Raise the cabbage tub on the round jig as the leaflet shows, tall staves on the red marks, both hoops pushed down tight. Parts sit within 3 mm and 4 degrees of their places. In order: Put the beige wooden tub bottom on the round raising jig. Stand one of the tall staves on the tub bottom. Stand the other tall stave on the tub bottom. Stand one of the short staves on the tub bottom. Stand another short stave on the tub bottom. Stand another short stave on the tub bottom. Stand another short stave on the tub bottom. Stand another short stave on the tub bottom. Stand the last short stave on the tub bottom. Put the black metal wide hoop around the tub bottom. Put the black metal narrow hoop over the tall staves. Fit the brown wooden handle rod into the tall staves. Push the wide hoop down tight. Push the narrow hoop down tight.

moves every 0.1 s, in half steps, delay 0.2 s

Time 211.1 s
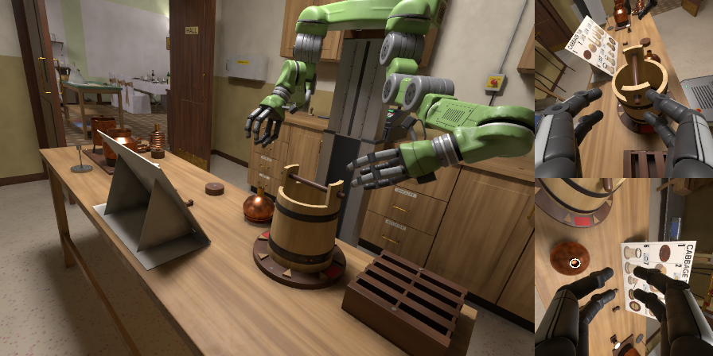C521 R496548464462582457441443443027t518478647i518521647m482521646r482479646e537522562 L558548393429556542565531569061t518538647i518461647m482461647r482538647e608502443

hold
R498506494499494496500t500505500i500494500m500495500r500504500 L506506505495496496500t500494500i500506500m500506500r500494500
R498516484499488488500 L515514506489490493500t500489500i500511500m500511500r500489500
R495524474496482482500t500505500i500494499r500504500 L523522510486484488500t500488500i500512500m500512500r500488500
R493530468496476478500t500504500m500496500r500504500 L529526511482480484500t500488500i500513500m500513500r500487500
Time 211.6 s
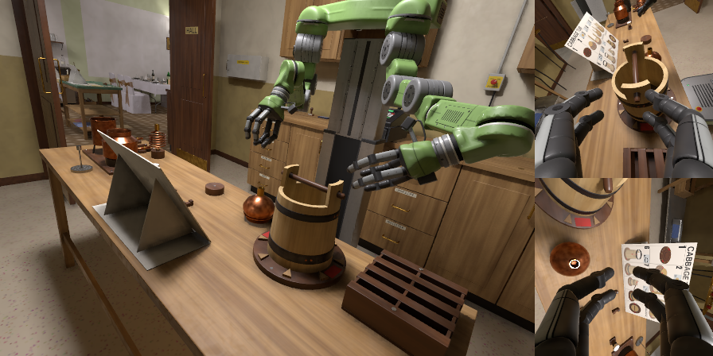C521 R496550461467583455441445441020t518482647i518518647m482518647r482481646e536522561 L560550393429559538564532570051t518533647i518466647m482466647r482534647e609505446

R493532465494474476500t500506498i500490497m500491497r500508498 L530530509479480483500t500488500i500513500m500513500r500487500
R493534462494472476500t500501500i500499500m500498500r500501500 L532534508479480483500t500492500r500491500
R494538459494472476500r500500501 L532536508479478483500t500490497i500515495m500515495r500486495
R492540458493474475500 L530540509479478483500t500498500i500503500m500503500r500497500
R496546462493476478500 L526548510479480483500t500495498i500509497m500509497r500492497
